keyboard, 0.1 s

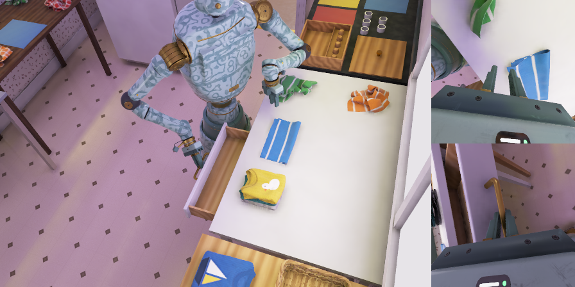R -257 1555 1067, 34 66 -67, -71 64 27, 12. L 135 1394 1311, 9 99 -15, 56 -17 -81, 26. Base. Camera 2279, -9 79 61, 99 11 0

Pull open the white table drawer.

R> a2 w1 x12
